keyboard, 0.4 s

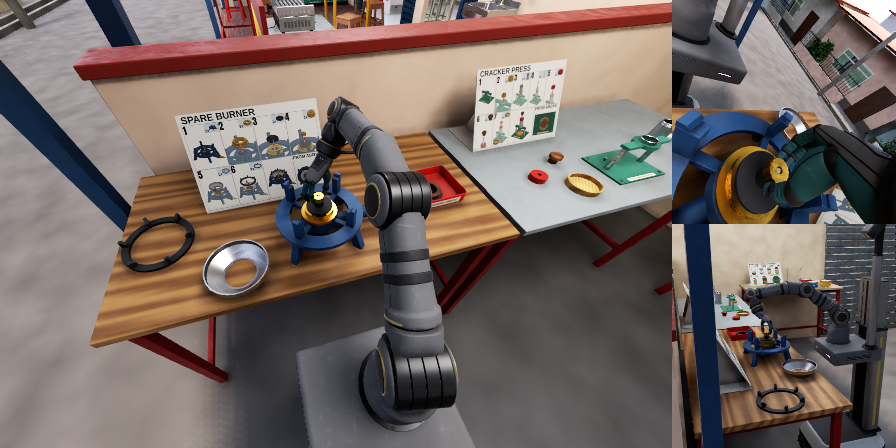R -48 493 509, 0 100 0, -71 0 -71, 29, tips 12 19 105, 18 60 105, 4 60 105. Base. Camera 1456, 0 77 64, 100 0 0

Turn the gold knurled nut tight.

> x20 thumb 2 15 -3 index 0 -11 -3 middle 0 -6 -1
